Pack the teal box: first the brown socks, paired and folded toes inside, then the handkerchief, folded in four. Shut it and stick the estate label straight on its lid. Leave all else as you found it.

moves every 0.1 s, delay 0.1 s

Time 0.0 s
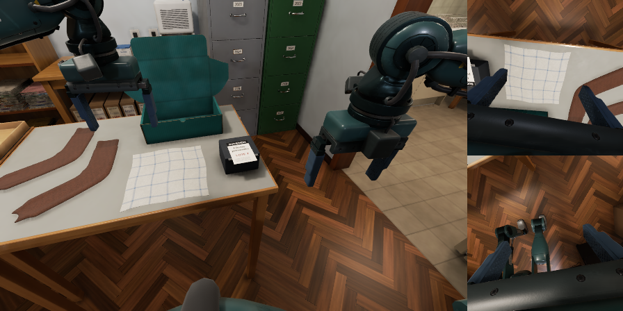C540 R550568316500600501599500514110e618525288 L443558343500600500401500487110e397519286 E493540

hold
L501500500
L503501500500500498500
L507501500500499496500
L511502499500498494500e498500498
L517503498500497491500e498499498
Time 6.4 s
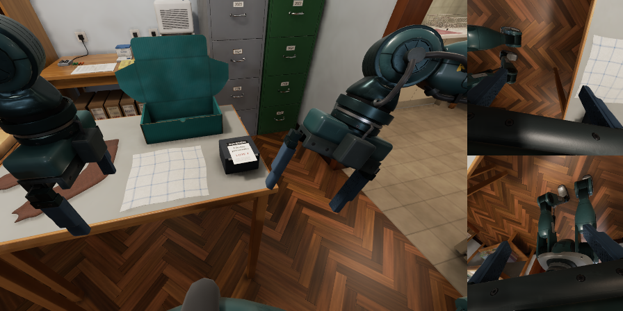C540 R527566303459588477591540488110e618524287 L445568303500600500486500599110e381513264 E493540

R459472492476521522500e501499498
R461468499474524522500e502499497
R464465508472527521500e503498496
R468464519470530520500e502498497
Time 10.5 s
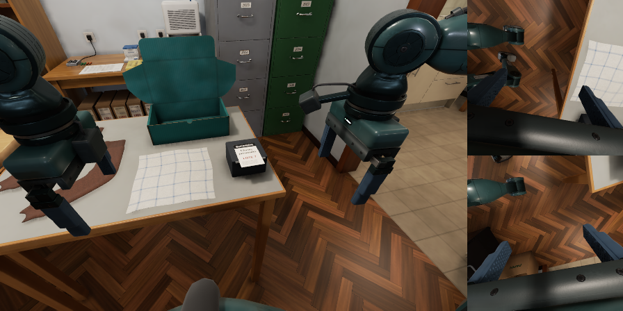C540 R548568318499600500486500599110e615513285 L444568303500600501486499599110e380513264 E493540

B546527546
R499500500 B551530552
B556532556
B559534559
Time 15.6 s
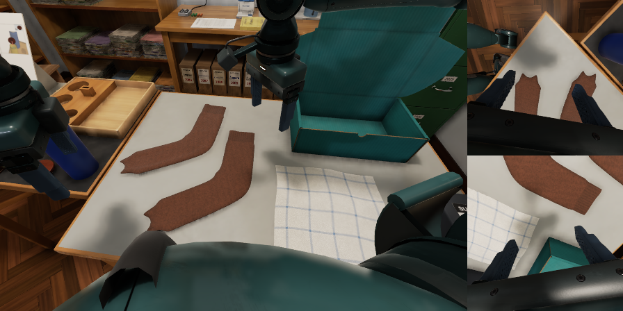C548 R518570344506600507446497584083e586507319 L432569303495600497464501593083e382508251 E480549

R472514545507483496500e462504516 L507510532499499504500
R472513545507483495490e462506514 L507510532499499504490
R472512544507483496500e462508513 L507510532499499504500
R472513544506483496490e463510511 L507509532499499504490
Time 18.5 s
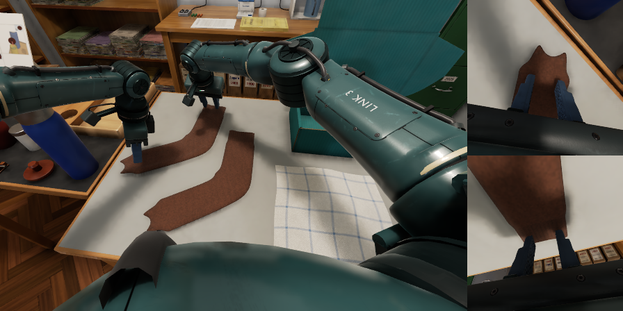C548 R481607404508592537402500521032e526540329 L433607343476596489459500591032e413529286 E480549

R503505498497502501500 L500505499
R502505499498502500500 L500506500
R500506499 L500506500
R499506500 L500506500
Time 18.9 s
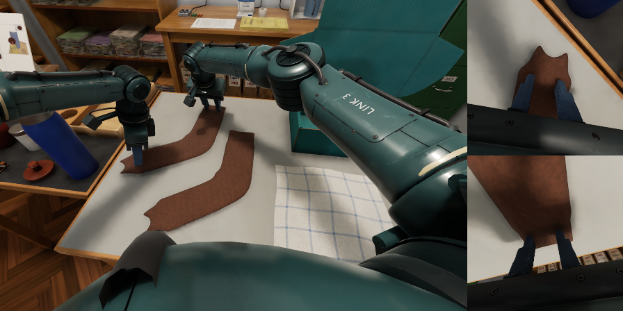C548 R483609403509594534403500524032e526542329 L433609343475596490460499592032e412530286 E480549

R500506500 L500506500
R500506500 L500506500
R501506500 L500506500
R500500500 L500500500
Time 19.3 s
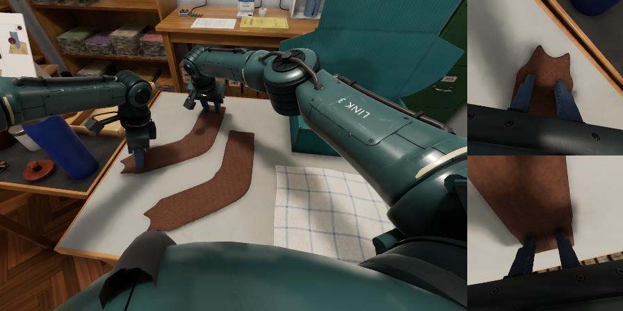C548 R482611403509594533403500524032e524544329 L433612343475596490460499592032e412532287 E480549

hold
hold
hold
hold
hold
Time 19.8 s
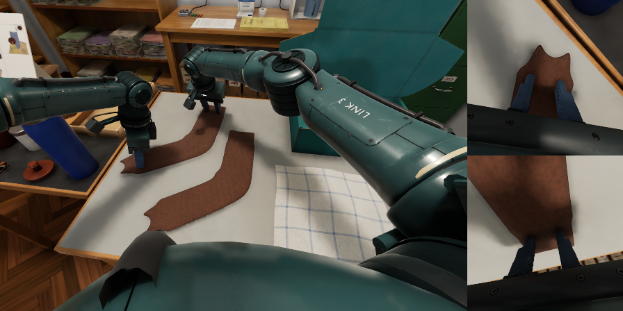C548 R482611403509594533403500524032e524544329 L433612342475596490460499592032e412532287 E480549

hold
L500502500
R501501500 L500504500
L500506500
R500500500 L500500500
hold
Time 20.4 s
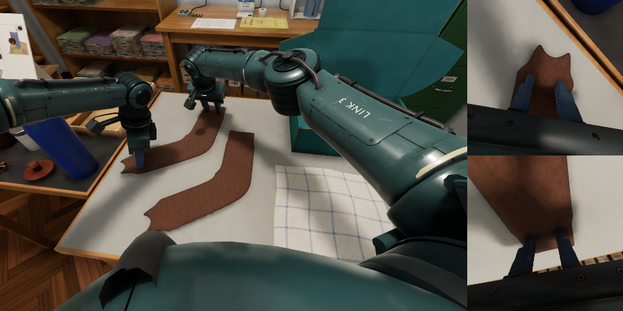C548 R483611403509594534403500524032e525544329 L433612343475596490460499592032e412533287 E480549

hold
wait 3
R500502500 L500502500
R499503500500500500490 L500503500500500500490
R498503501500500500490 L500503501500500500490
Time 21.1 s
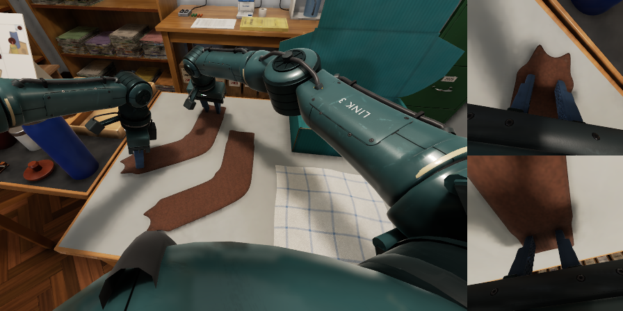C548 R483611403509594534403500525032e524544329 L433612343475596490460499592032e412533287 E480549

R497503501500500500490 L499503503499500500490
R497503501500500500490 L498503504499500500490
R496503501500500500490 L499503504500500500490
R498503500499500500493 L499503502500500500493
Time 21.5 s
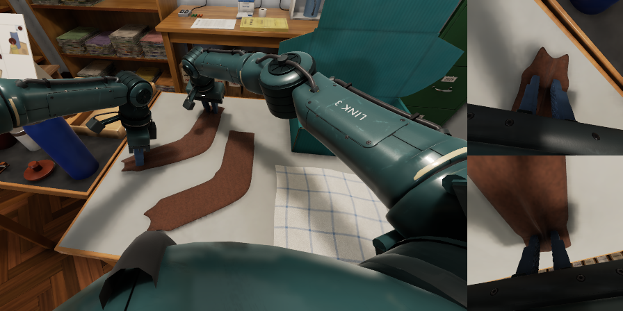C548 R482611404509594534403500524014e523544328 L433612344476596489460500591015e413533287 E480549

R499503500499500500494 L500503501500500500494
hold
L500503500
hold
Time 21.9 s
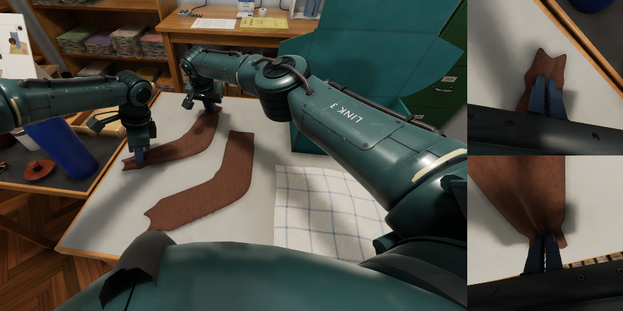C548 R481611404509594533403501524004e521545327 L432612344476596490459500591005e413533287 E480549

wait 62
R502484497500499500500 L504484495
R505465493 L508465491
R508452492500498500500 L511452489e493469492
R507454491 L511453488e496470493
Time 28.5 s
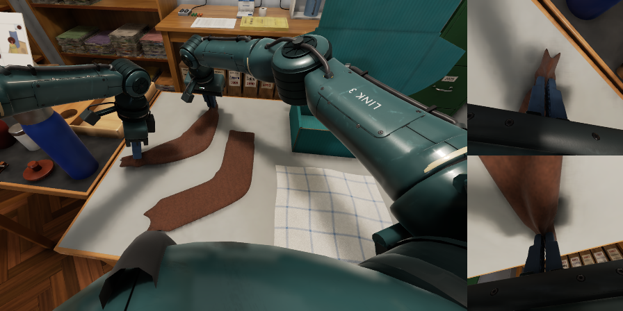C548 R482602402508594534403500523004e527539330 L435603342476596490460500591004e412529286 E480549

R506456491500498500500 L510456488e497473493
R508458490499498500500 L511458487499499499500e497476492
R513465484498498501500 L516465481500499498500e495479491
R519473477496499501500 L522473475501499497500e493481490
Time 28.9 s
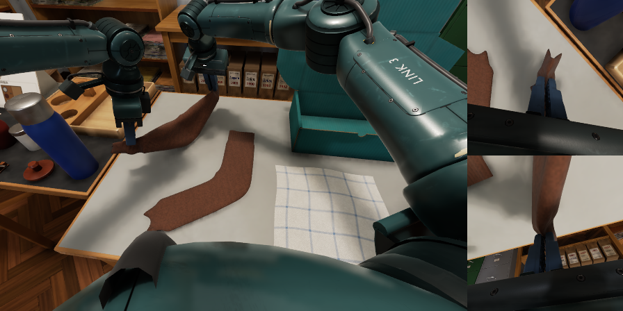C548 R485584398507594533402500520004e537526332 L439585336476597489459500591004e410518283 E480549

R527483469493499501500e542479499 L528483467501499496500e491484489
R533490463491499501500e547484497 L533490461502500495500e491488489
R536495459491499501500e550489495 L536495457502500494500e491490490
R536496457491499501500e550493493 L537495456502499493500e494491492
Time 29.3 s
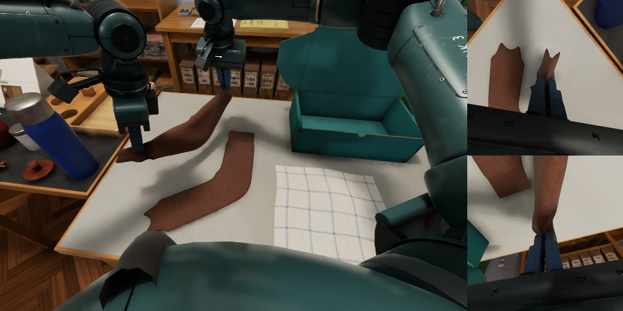C548 R497577384505597525402500518004e554517331 L452578322482598493459499591004e407511278 E480549

R536496457490500501500e548496490 L537495457502499493500e497491494
R537497458490500502500e546498488 L537496457503500494500e500492495
R537496458490499502500 L537496457503500494500e503491497
R536497458490499501500 L536496457502499493500e506491499
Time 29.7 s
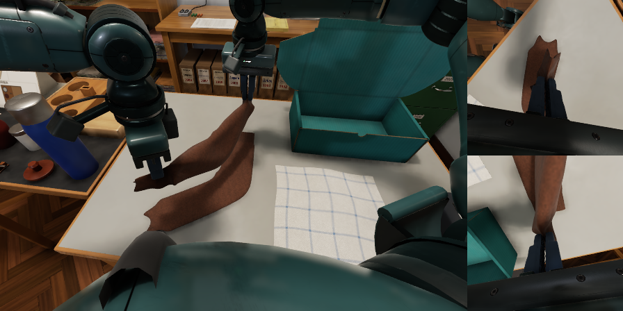C548 R511576367502599513402499518004e575515327 L467576304491600497458499591004e405507275 E480549

R532499461491499501500 L533499461501499494500
R527505468492500501500 L527505467501500495500
R516516481494500500500 L516516481501500496500
R504526494497500500500 L504525494
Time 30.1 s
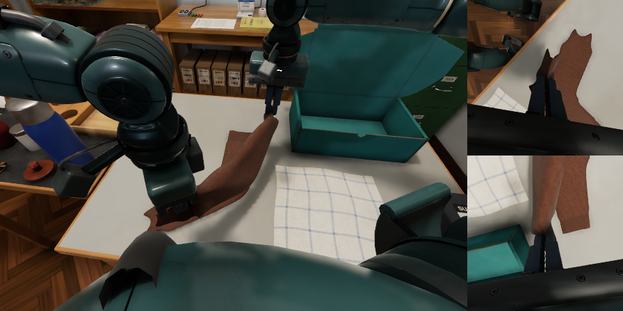C548 R524577352500600501401500517004e592518321 L480578289499600500457500590004e408504277 E480549

R492529505 L492528506500500499500
R485526511 L486525511
R481522514 L481522515
R479521515e476504513 L480520516e487511496
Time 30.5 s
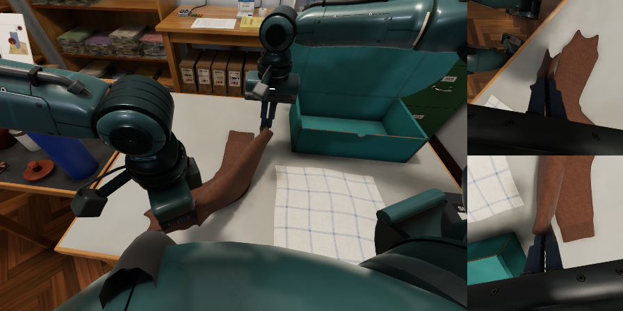C548 R519588355500600500401500517004e586522325 L475588292500600500457500590004e405511277 E480549

R480521515 L480521515e488511496
R481522515 L481522515e489512497
R482523513 L482524514e491515499
R484524512 L484524513e493514500
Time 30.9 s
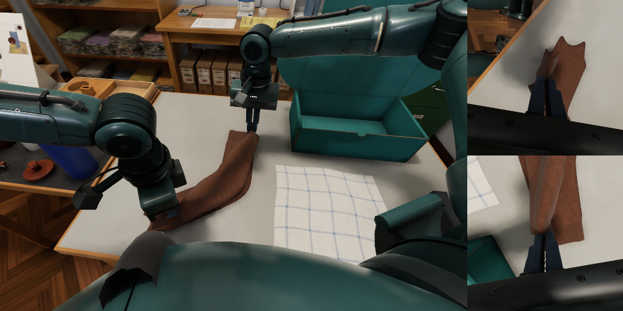C548 R512596360500600500401500516004e579524328 L468596298500600500457500590004e402514276 E480549

R487524510 L487524510
R489524509 L489523508
R491523507 L491522507
R492520505500500500536 L493520506500500500536
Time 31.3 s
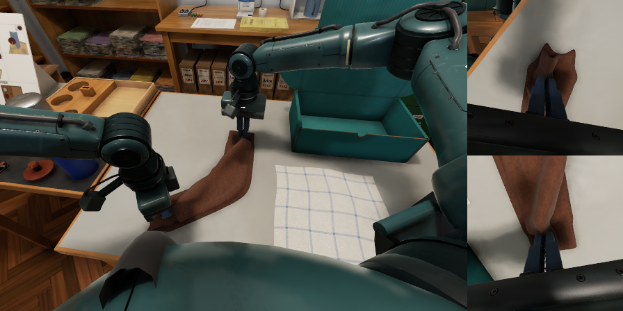C548 R506607365500600500401500516004e569530332 L463607302500600500457500590004e399522276 E480549

R496512503 L496513503
R499505501
L500500500
R500500500
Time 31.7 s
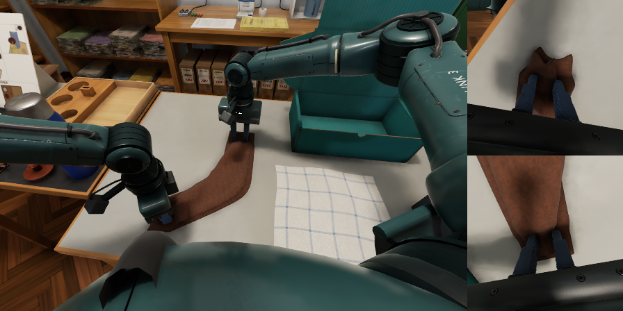C548 R505611365500600500401500516032e568532332 L461611303500600500457500590034e398524277 E480549

hold
R500497500 L500498500
R500486500 L500487500
R500476500500501500500 L500476500500499500500
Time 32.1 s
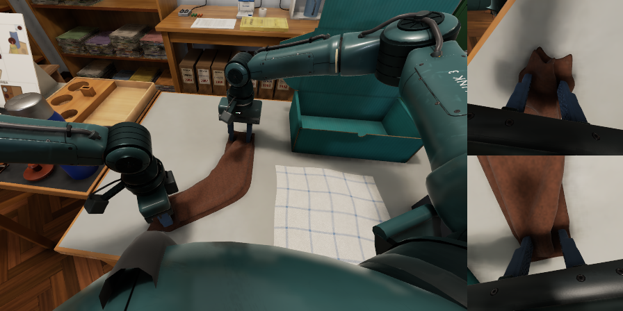C548 R505609365500600500401500516040e568531332 L461609303500600500457500590040e398523276 E480549

R500479501500507500500e502487498 L500478500500493500500
R501489501500512500500 L499489499500487499504e499491496
R501497501499516499500 L499497499500484499500
R501499501499518499503 L498499499500483499506
